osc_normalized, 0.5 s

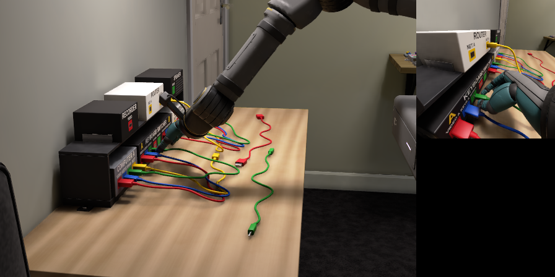R 651 -151 802, 71 -3 -70, -4 -100 0, 4, tips 10 29 103, 13 53 106, 6 37 53. Base. Camera 335 1009 1165, 17 -95 -28, -98 -17 -1

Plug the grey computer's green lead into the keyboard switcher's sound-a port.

[-0.022, -0.011, -0.025, 0.010, -0.016, 0.028, 0.88, 0.014, -0.014, 0.006, 0.000, -0.007, 0.000, 0.000, -0.008, 0.040, -0.002, 0.000, -0.001]
